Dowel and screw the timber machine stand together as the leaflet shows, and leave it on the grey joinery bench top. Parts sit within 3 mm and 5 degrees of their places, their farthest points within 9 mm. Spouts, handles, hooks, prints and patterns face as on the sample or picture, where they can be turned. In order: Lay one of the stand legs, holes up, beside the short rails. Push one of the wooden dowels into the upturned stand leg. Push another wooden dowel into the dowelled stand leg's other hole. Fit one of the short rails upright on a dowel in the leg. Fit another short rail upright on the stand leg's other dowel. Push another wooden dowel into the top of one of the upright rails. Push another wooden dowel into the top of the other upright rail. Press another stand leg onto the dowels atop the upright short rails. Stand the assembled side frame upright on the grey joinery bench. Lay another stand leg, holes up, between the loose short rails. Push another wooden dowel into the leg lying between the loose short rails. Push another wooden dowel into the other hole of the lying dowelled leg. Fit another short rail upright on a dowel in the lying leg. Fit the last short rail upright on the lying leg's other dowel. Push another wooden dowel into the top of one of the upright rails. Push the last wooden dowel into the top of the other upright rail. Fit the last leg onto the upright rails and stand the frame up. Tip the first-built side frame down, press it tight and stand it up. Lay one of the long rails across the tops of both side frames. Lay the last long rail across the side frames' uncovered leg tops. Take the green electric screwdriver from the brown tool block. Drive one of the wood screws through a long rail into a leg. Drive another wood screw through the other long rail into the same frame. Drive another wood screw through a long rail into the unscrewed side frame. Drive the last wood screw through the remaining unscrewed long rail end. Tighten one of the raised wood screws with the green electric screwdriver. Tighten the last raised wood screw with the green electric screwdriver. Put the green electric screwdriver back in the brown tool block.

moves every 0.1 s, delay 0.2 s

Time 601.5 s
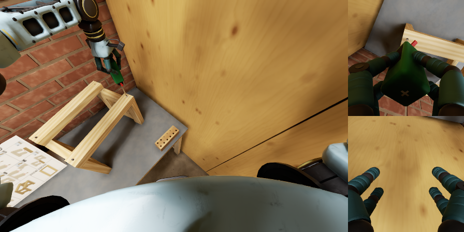C559 R500507330523590538415499553078t519453631i519547631m481547631r481453631e548485272 L431586360498600503483502402016t520515628i519483629m481483629r481517629e408529286

L499511500
L499511500
hold
L499511499
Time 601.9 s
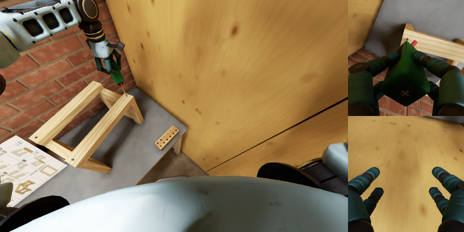C559 R500507330523590538415499553078t519453631i519547631m481547631r481453631e548485272 L430586360498600503483503402016t520515628i519483629m481483629r481517629e408529286

L499511499
hold
L499511500
L499511500
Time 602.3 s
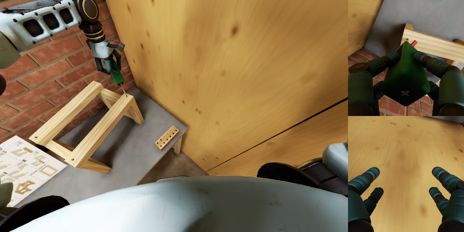C559 R500507330523590538415499553078t519453631i519547631m481547631r481453631e548485272 L430587360498600503483503402016t520515628i519483629m481484629r481517629e407529286

hold
hold
hold
hold
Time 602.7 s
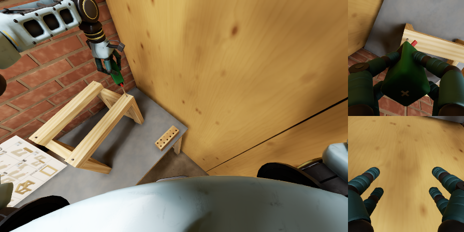C559 R500507330523590538415499553078t519453631i519547631m481547631r481453631e548485272 L430587360498600503483502401016t520515628i519483629m481484629r481517629e407529286

hold
L500512499
L500513499
hold
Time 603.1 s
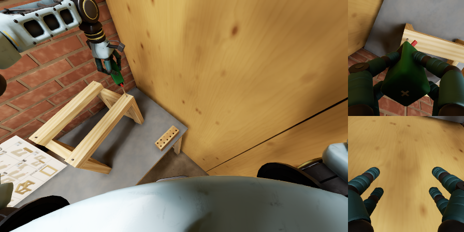C559 R500507330523590538415499553078t519453631i519547631m481547631r481453631e548485272 L430587360499600503483502401016t520515628i519483629m481484629r481517629e407529286

L499513500
hold
hold
L499513500
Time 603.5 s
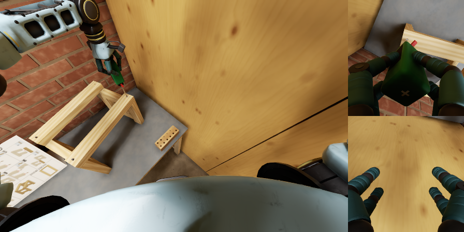C559 R500507330523590538415499553078t519453631i519547631m481547631r481453631e548485273 L430587360498600503483503401016t520515628i519483629m481484629r481517629e407530287

L499513500
hold
L499513500
L499513500
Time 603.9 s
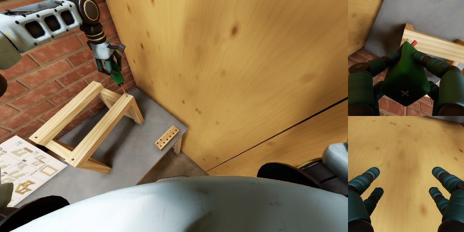C559 R500507330523590538415499553078t519453631i519547631m481547631r481453631e548485272 L430588360498600503483503401016t520515628i519483629m481484629r481517629e407530287

L499513500
L499513500
hold
L499513500
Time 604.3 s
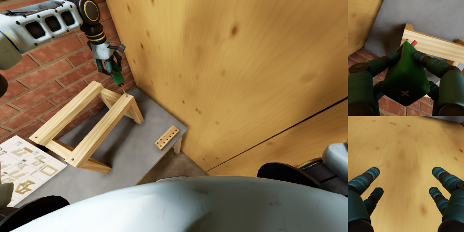C559 R500507330523590538415499553078t519453631i519547631m481547631r481453631e548485273 L430588360498600503483503401016t520515628i519483629m481484629r481517629e407530287

L499513500
L499513500
L499513500
L499514500
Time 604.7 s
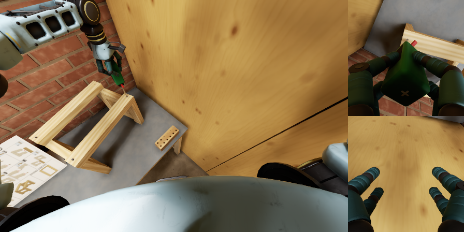C559 R500507330523590538415499553078t519453631i519547631m481547631r481453631e548485273 L430588360498600503483503401016t520515628i519483629m481484629r481517629e407530287

hold
hold
hold
L499514500
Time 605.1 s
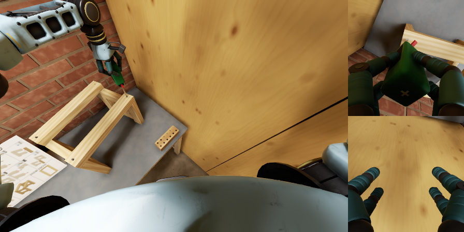C559 R500507330523590538415499553078t519453631i519547631m481547631r481453631e548485273 L431588360498600503483503401016t520515628i519483629m481484629r481517629e407530287

hold
hold
L498514500
hold
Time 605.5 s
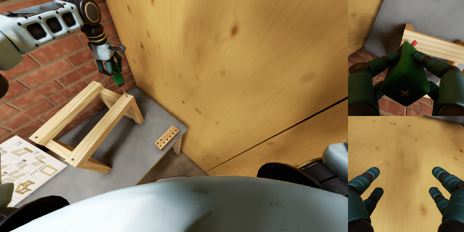C559 R500507330523590538415499553078t519453631i519547631m481547631r481453631e548485273 L431589360498600503483503401016t520515628i519483629m481484629r481517629e407530287

L498514500
L499514500
L499514500
L499515500
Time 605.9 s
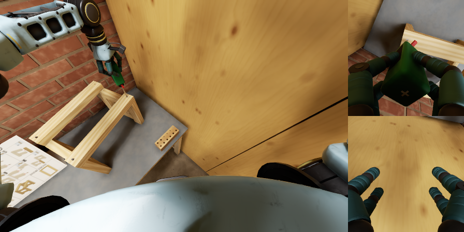C559 R500507330523590538415499553078t519453631i519547631m481547631r481453631e548485273 L430589360498600503483503401016t520515628i519483629m481484629r481517629e407530287

hold
hold
hold
hold
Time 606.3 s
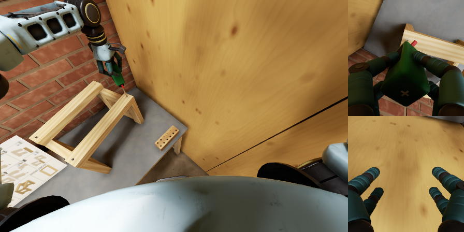C559 R500507330523590538415499553078t519453631i519547631m481547631r481453631e548485273 L430589360498600503484503401016t520515628i519483629m481484629r481517629e407531287

hold
hold
L499515500
hold
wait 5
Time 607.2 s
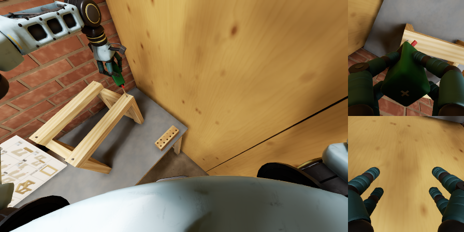C559 R500507330523590538415499553078t519453631i519547631m481547631r481453631e548485273 L431589361498600503484503401016t520515628i519483629m481484629r481517629e407531287

hold
L498505500
L498496500
L498489501
L499485500
L501485497
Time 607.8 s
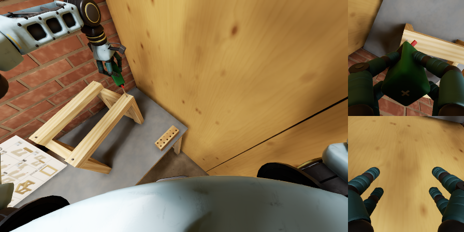C559 R500507330523590538415499553078t519453631i519547631m481547631r481453631e549485272 L431589360498600502483502401016t520515628i519483629m481483629r481517629e407530286

L503490494
hold
hold
hold
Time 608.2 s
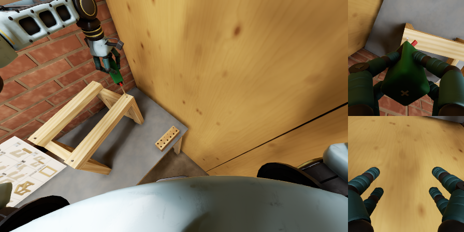C559 R500507329523590538415499553078t519453631i519547631m481547631r481453631e550484270 L431585359499600502482502402016t520515628i519483629m481483629r481517629e407529284

hold
hold
L501499499
hold
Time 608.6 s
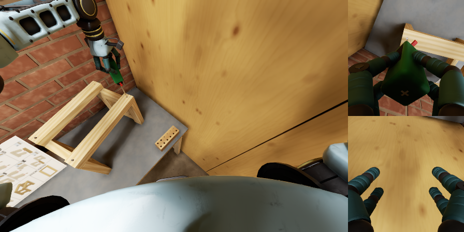C559 R500507329523590538415499553078t519453631i519547631m481547631r481453631e549484270 L431585359499600502482502402016t520515628i519483629m481483629r481517629e408529284

L501499498
hold
hold
hold
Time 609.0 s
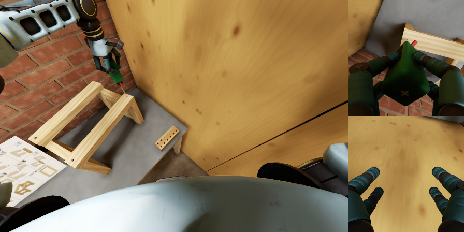C559 R500507329523590538415499553078t519453631i519547631m481547631r481453631e549484271 L431585359499600502482502402016t520515628i519483629m481483629r481517629e408529285

hold
L504489497500501500500m500549453
L508482496500502500500e507491500
L518484492500504500500
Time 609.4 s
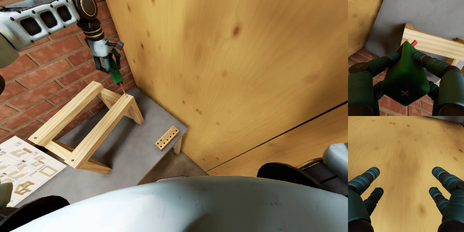C559 R500507329523590538415499553078t519453631i519547631m481547631r481453631e549484270 L431585359499600502482502402016t520515628i519483629m481483629r481517629e408529284

L528495489500505500500
L539512485500507500500
L546526483500509500500
L549536482500511500500
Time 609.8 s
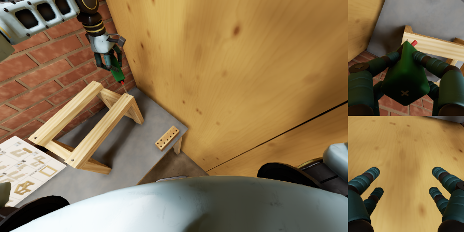C559 R500507329523590538415499553078t519453631i519547631m481547631r481453631e549484271 L437582357499600502477502403016t520515628i519483629m481483629r481517629e409526285

L550540482500511500500e513512510
L549542483500511500500e517513511
L548544483500511499500e520514512
L546545484500512499500
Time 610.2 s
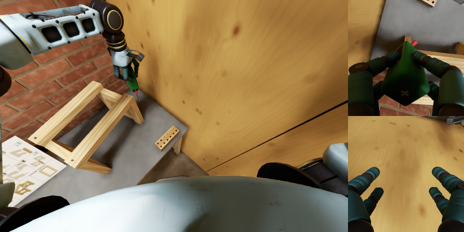C559 R500507329523590538415499553078t519453631i519547631m481547631r481453631e549484270 L453595352498600502465502406016t520515628i519483629m481483629r481517629e413530287

L546546484500512499500
L545547484500511500500
L545547484500511500500
L544547485500511500500
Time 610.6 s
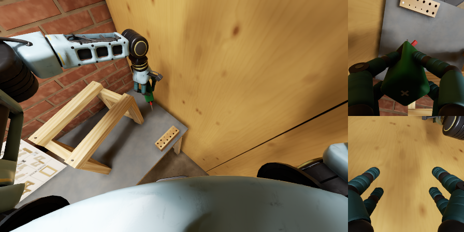C559 R500507329523590538415499553078t519453631i519547631m481547631r481453631e549484271 L470611347499600502452502412016t520515628i519483629m481483629r481517629e421537292

L544547485500511499500e534527507
L543548485501511499500e536529505
L540546486501511499500e537530503
L532540489501509500500e532529500
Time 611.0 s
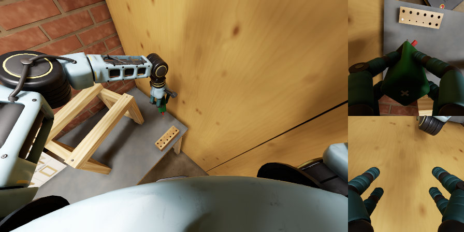C559 R500507329523590538415499553078t519453631i519547631m481547631r481453631e549484270 L485628342500600502441501419016t520515628i519483629m481483629r481517629e432546295

L523531492501506500500e526524499
L512519495e514514498
L505508497e507507499
L500501498500501500500e502501499
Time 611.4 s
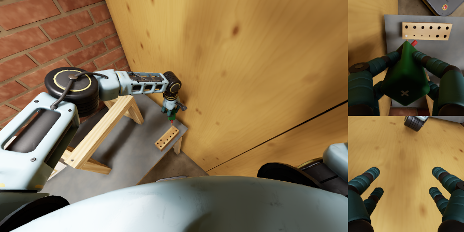C559 R500507329523590538415499553078t519453631i519547631m481547631r481453631e549484270 L496642339500600502433501426016t520515628i519483629m481483629r481517629e441555294

hold
L499498499
hold
hold
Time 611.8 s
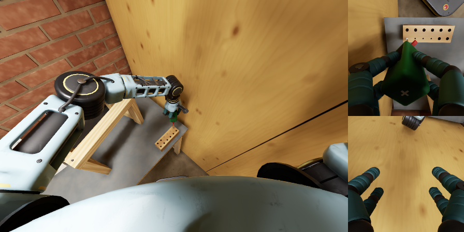C559 R500507329523590538415499553078t519453631i519547631m481547631r481453631e549484271 L496644338500600502432501426016t520515628i519483629m481483629r481517629e442555294

hold
Lt499465476m500549452r500451454
L499498498
L499497498
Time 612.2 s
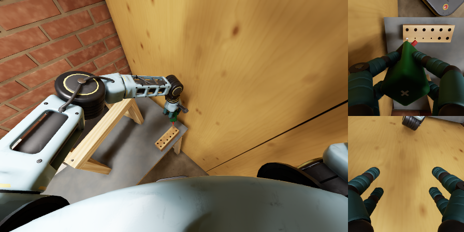C559 R500507329523590538415499553078t519453631i519547631m481547631r481453631e549484270 L496644338500600502432501426016t520515628i519483629m481483629r481517629e442555294

hold
hold
hold
L499501498501500499500
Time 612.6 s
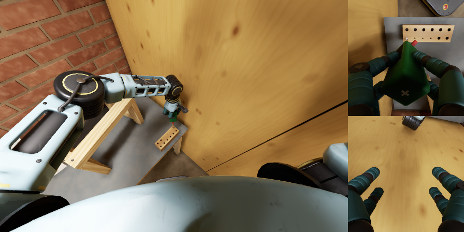C559 R500507329523590538415499553078t519453631i519547631m481547631r481453631e549484271 L496643338500600502432501426016t521515628i519483629m481484629r481517629e442555294

L499504498
L499506498
L499506498
L500506498
L500505498
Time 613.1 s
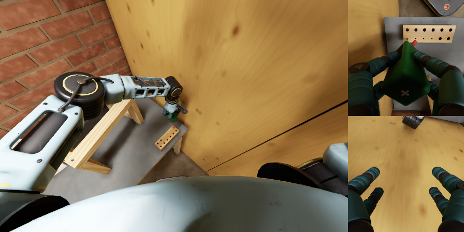C559 R500507329523590538415499553078t519453631i519547631m481547631r481453631e549484271 L496645338500600503432502426016t521515628i519483629m481484629r481517629e442556294

hold
L500503499
hold
L500500499
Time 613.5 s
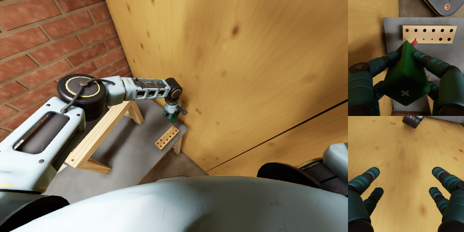C559 R500507329523590538415499553078t519453631i519547631m481547631r481453631e549485271 L496646338500600503432503426016t521515628i519483629m481484629r481517629e442557295

L500493498
L499484498
L500476499
L499474498
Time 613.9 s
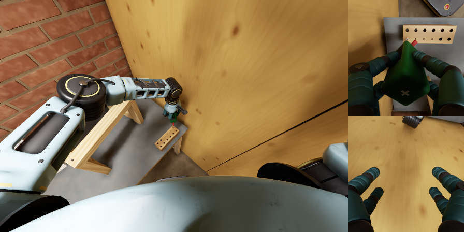C559 R500507329523590538415499553078t519453631i519547631m481547631r481453631e549484271 L496645338500600503432502426016t521515628i519483629m481484629r481517629e441556294

L500481498
hold
L500496499
hold
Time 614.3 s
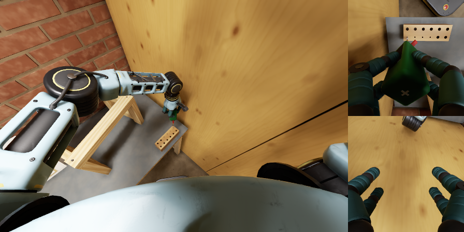C559 R500507329523590538415499553078t519453631i519547631m481547631r481453631e549484271 L496638338500600503432503426016t521515628i519483629m481484629r481517629e439552295

hold
L500487498
L499476498e496485501
L498465498e492479501
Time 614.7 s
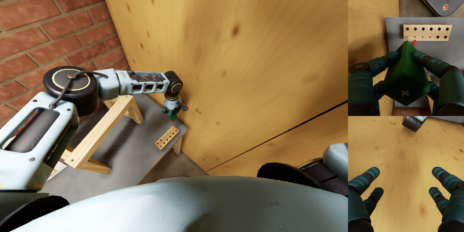C559 R500507329523590538415499553078t519453631i519547631m481547631r481453631e549484270 L496638338500600503432502426016t521515628i519483629m481484629r481517629e439552295

L495460498e488476499
L488453496e482471498
L478448494
L471444493
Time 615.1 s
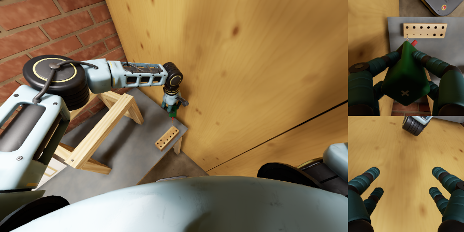C559 R500507329523590538415499553078t519453631i519547631m481547631r481453631e549484271 L495627338501600503432503427016t521515628i519483629m481484629r481517629e437546295

L466444492
L463444491
L462445491e464472483
L462445491e466473481
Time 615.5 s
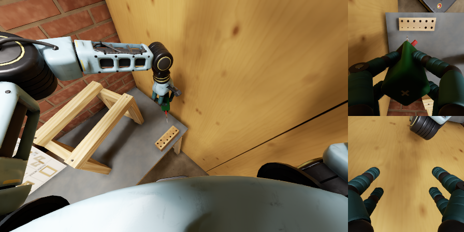C559 R500507329523590538415499553078t519453631i519547631m481547631r481453631e549484270 L484605335501600503432503427016t521515628i519483629m481484629r481517629e422532291

L462445492e468476479
L462445491e470479478
L461446491e472481477
L461446490e474483477
